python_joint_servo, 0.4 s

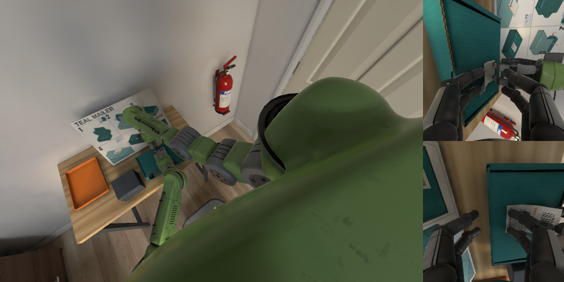R joints -18 34 24 29 40 -114 -121, 587 -19 81, -11 1 -99, -99 6 11, 51, tips 19 -33 147, 18 34 146, -18 33 146, -18 -33 147. L joints -47 -21 23 95 116 69 35, 490 -11 114, 84 0 -55, 55 -6 84, 31, tips 19 23 147, 18 -23 147, -18 -31 147, -18 23 146. Torso joints 841. Base. Camera 84 -40 820, 39 -30 -87, -61 -79 0
right.servo_j([-0.319, 0.600, 0.418, 0.510, 0.698, -1.989, -2.109])
right.gripper.move(0.051)
right.move_thumb(0.019, -0.033, 0.147)
right.move_index(0.018, 0.034, 0.146)
right.move_middle(-0.018, 0.033, 0.146)
right.move_ring(-0.018, -0.033, 0.147)
left.servo_j([-0.812, -0.368, 0.396, 1.655, 2.023, 1.212, 0.605])
left.gripper.move(0.031)
left.move_thumb(0.019, 0.023, 0.147)
left.move_index(0.018, -0.023, 0.147)
left.move_middle(-0.018, -0.031, 0.147)
left.move_ring(-0.018, 0.023, 0.146)
torso.move(0.841)
base.move(0.000, 0.000, 0.000)

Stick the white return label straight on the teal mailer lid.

right.servo_j([-0.320, 0.589, 0.408, 0.522, 0.681, -1.962, -2.122])
right.gripper.move(0.047)
right.move_index(0.018, 0.030, 0.147)
right.move_middle(-0.018, 0.030, 0.146)
left.servo_j([-0.815, -0.375, 0.400, 1.663, 2.028, 1.218, 0.598])
left.gripper.move(0.037)
left.move_thumb(0.019, 0.027, 0.147)
left.move_index(0.018, -0.026, 0.147)
left.move_middle(-0.018, -0.031, 0.146)
left.move_ring(-0.018, 0.027, 0.147)
